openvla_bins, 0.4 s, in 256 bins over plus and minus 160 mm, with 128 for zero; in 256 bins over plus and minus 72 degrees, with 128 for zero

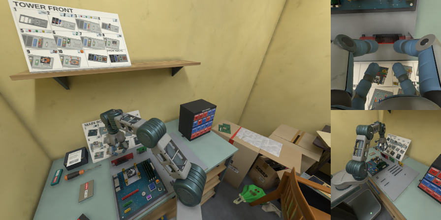R -305 263 728, -1 86 50, -96 -15 24, 42, tips 0 -31 158, 31 0 157, 0 31 157, -31 0 157. Base. Camera 738, 0 -88 -48

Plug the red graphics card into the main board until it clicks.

126 134 132 128 126 128 67 128 128 128 128 128 128 128 128 128 128 128 128 128 128 128
